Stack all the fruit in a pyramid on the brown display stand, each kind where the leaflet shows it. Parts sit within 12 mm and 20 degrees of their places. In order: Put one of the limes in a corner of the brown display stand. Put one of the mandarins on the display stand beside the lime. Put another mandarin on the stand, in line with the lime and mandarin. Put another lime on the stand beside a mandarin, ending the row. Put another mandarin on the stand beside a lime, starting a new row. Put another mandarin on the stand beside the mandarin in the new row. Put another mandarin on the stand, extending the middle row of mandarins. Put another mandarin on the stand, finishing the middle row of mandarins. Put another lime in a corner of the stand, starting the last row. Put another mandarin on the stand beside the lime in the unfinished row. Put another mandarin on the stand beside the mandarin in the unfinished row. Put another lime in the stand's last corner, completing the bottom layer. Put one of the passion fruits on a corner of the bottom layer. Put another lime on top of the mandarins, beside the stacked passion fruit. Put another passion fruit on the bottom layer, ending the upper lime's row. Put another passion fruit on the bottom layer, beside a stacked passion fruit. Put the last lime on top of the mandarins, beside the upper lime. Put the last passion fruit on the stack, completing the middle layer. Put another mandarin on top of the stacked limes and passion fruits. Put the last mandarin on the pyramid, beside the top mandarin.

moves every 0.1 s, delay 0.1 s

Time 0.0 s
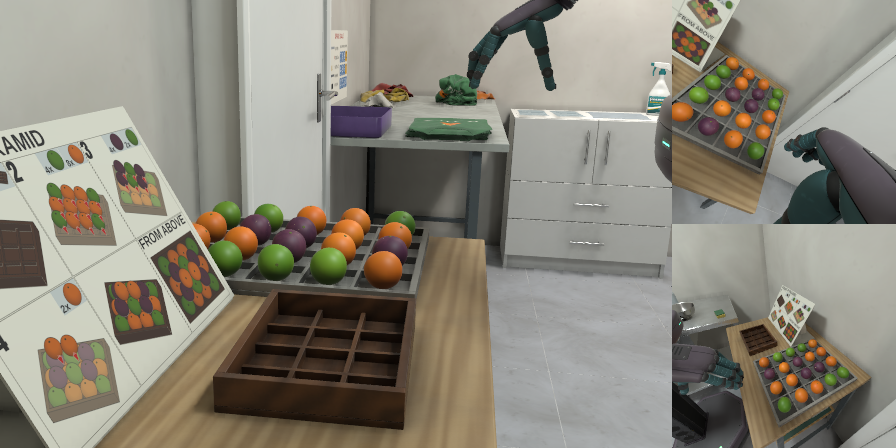C516 R573521532500600500405500532096t515488623i521606624m504606625r487607622l472604602e626410466

hold
R500500499
Ri501500500r500489501l500498501
Ri502500500m501500500r500458494l502476507
Ri502500500m502500500r502437467l506446496
Rm502500500r503449447l507439468
Rr502477457l505461455
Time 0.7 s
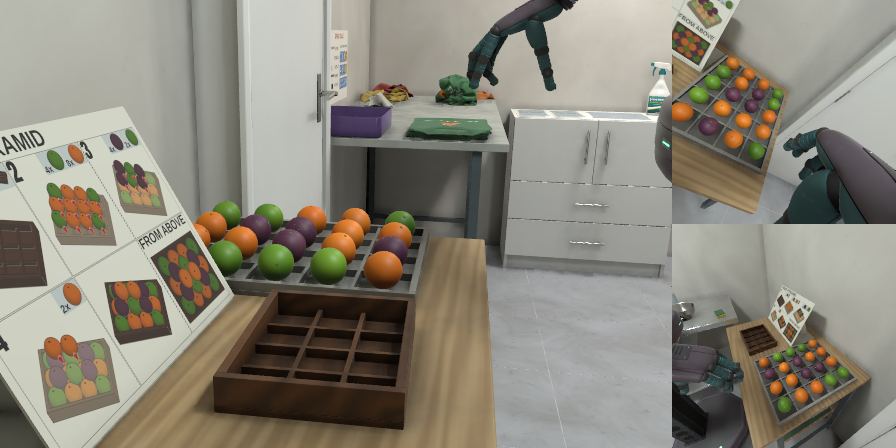C516 R573521532500600500405500532096t515488623i523605624m505606625r488563614l474577609e626410467

Rl501488464
Rr500500496l500500486
Rr500500498l500502495
Rr500500498l500501497 B502496503
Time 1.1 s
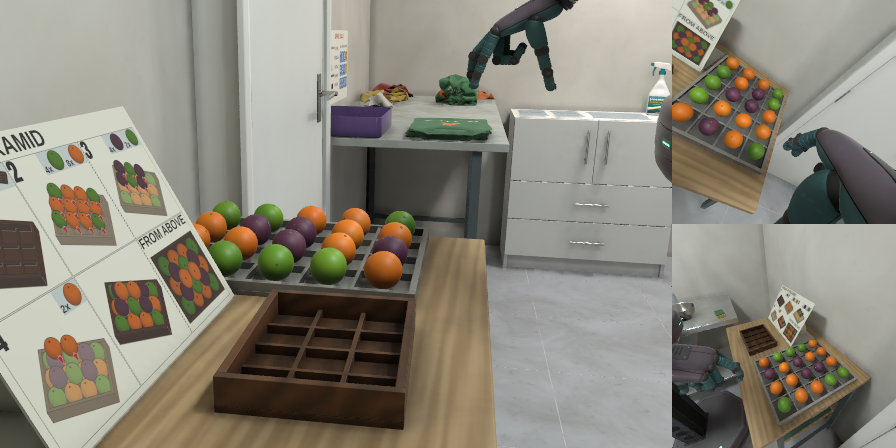C516 R573521532500600500405500532096t515488623i523606624m506606625r490540571l478538563e626410467

Rr500500498 B508485510
Rr500500498l501500498 B517471519
R500501504r500500498l501500499 B524459527
B528452532
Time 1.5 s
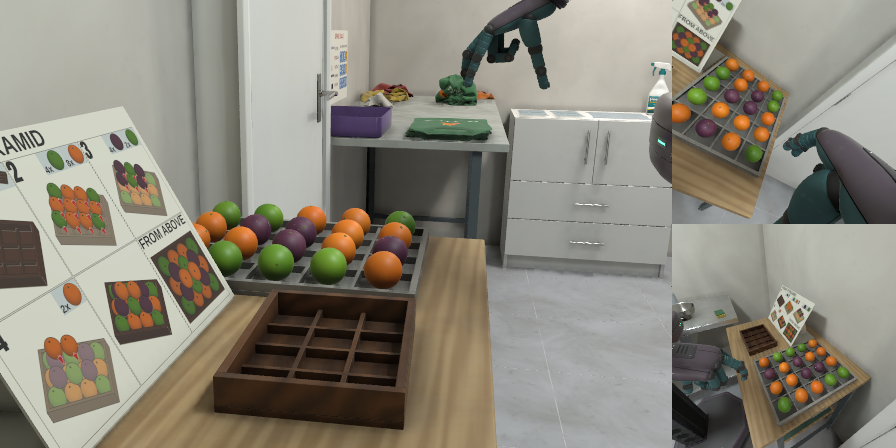C516 R570520535500600501404500530096t515488623i523606624m506606625r490540568l478539560e624410473

Rr500500499 B528452532
Rr500501499 B525458528
B519469521
B510484512
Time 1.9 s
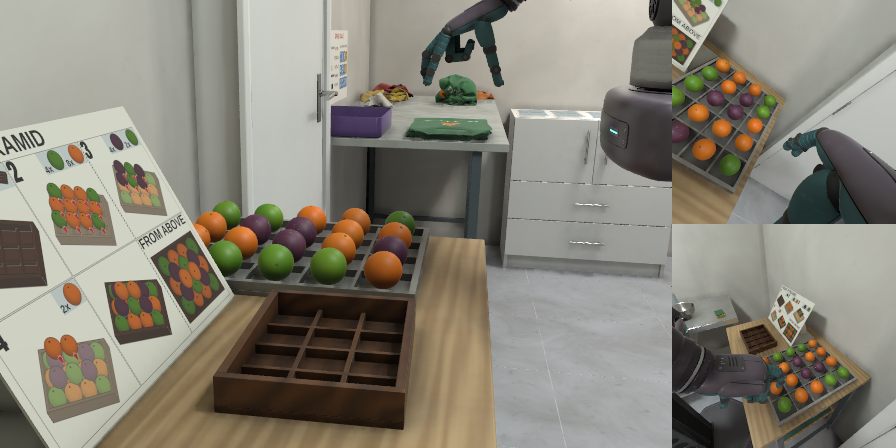C516 R556521554500600500402500521096t515488623i523606624m506606625r490540567l479539559e616410494

hold
hold
hold
hold
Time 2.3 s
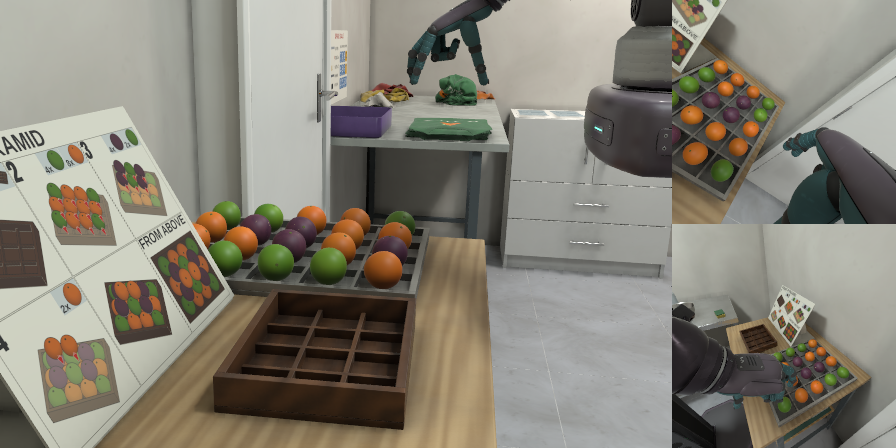C516 R552521555500600500402500519096t515488623i523606624m506606625r490540566l479539559e614410497

hold
hold
hold
hold
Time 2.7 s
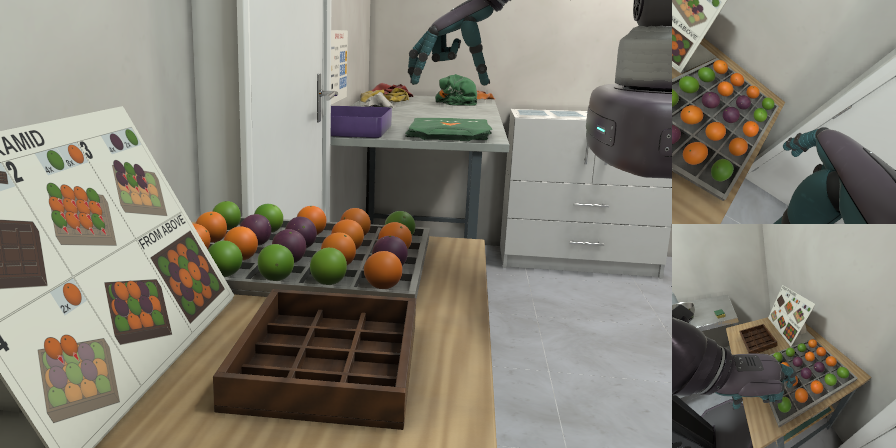C516 R552521556500600500402500519096t515488623i523606624m506606625r490540566l479539559e614410498

hold
R498500499
R494501499500501501500
R488502499
R481504498500503502500
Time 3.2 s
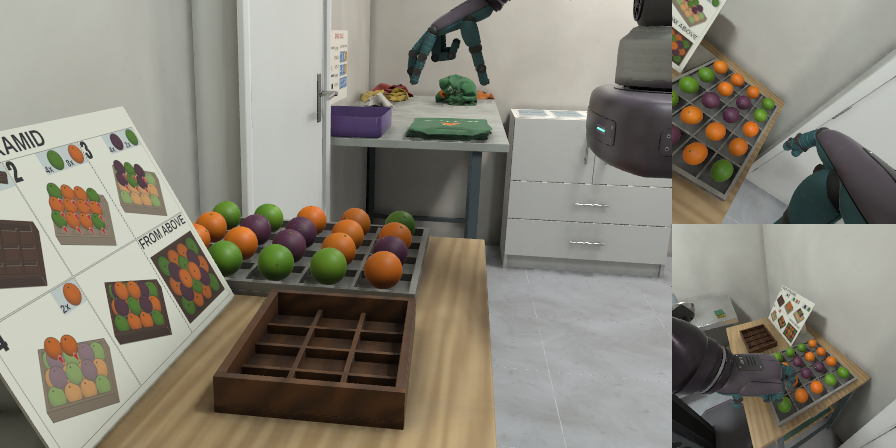C516 R552521556500600500402500519096t515488623i523606624m506606625r490540566l479539559e614410498

R473506497500504503500e490503510
R466508495499505503500e486504512
R459510493499505504500e483506514
R454512490499506504500e480507516
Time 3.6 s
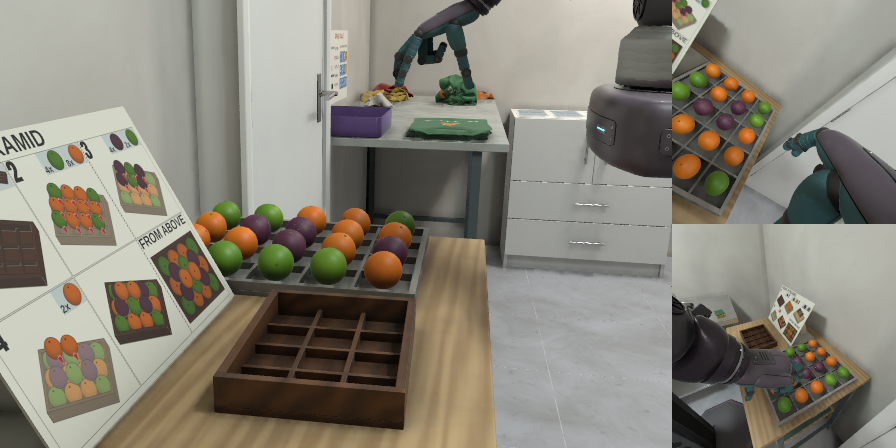C516 R546522555498600500402498522096t515488623i523606624m506606625r490540566l479539559e611411501

R450515487498508503500e476508517
R447518482498509502500e472509517
R446521477497510501500e467511517
R446524472497511500500e463512515
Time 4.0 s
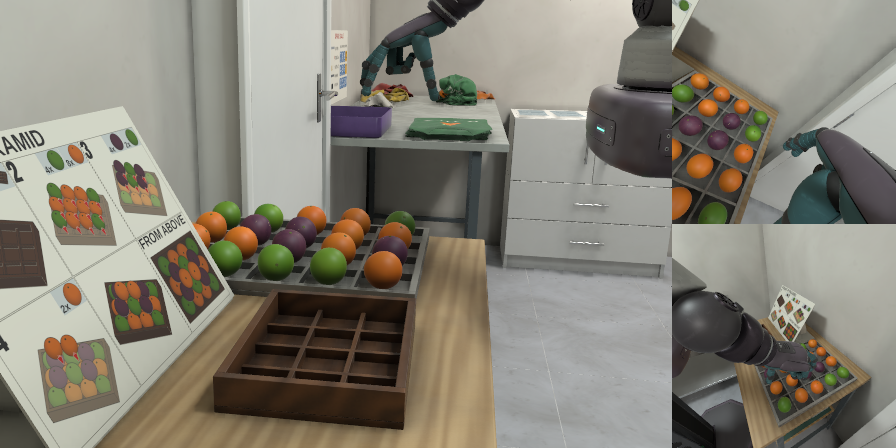C516 R529527552494600498405495530096t515488623i523606624m506606625r490540566l479539559e604414506

R448527466497512499500e459513512
R451530461497512498500
R456533456498512496500e452515505
R461534452499513494500e450515500
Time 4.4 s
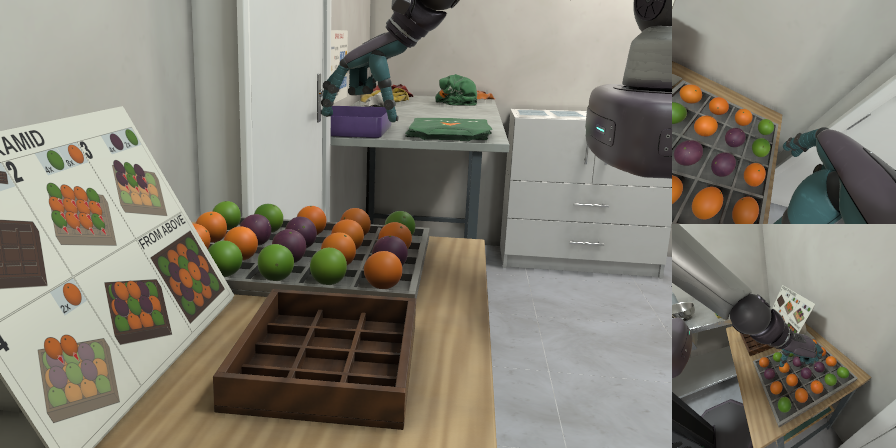C516 R511536542494600495409497542096t515488623i523606624m506606625r490540566l479539559e592418511

R467534449500513492500e448515493
R474534448501514491500e448515488
R481532448503514491500e449515482
R487529448504514491500e451514477
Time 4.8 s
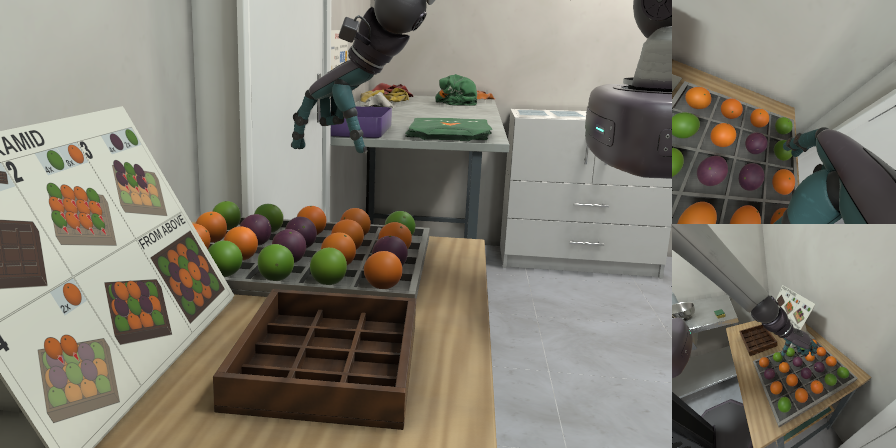C516 R500547527501600494416504555096t515488623i523606624m506606625r490540566l479539559e575423510

R492525450506513491500e454514473
R497522452508513492500e458513469
R501518455509512493500e462513468
R505514459510511494500e467511467
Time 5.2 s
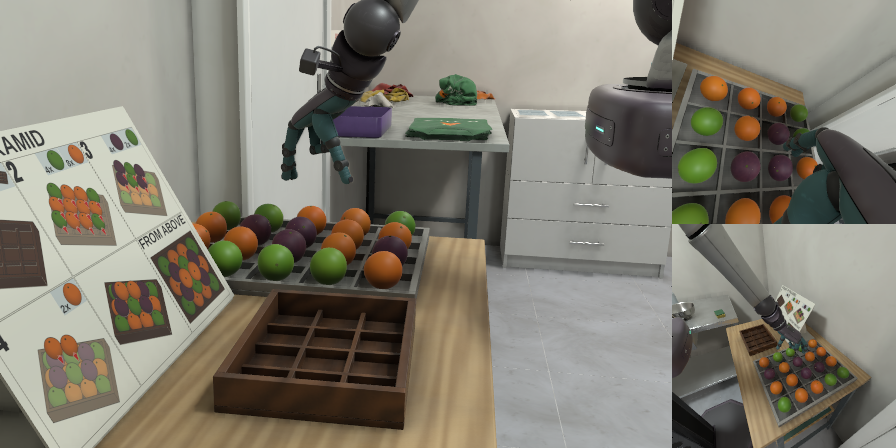C516 R496556511510599498426509567096t515488623i523606624m506606625r490540566l479539559e560427502

R507511464510510495500e471510468
R508509468509509495500e475510469
R509507472509507496500e479509471
R509505476508506497500e483508475
